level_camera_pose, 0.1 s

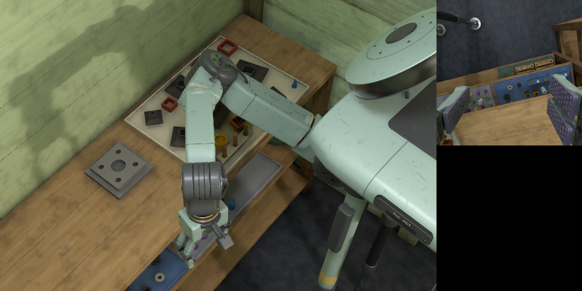R -37 1185 599, 0 100 0, -81 -1 -58, 81. Base. Camera 2247, -1 81 58, 100 1 0
R491796400500600500419499442081 B500500500

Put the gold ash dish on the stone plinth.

R489801413500600500410500456058
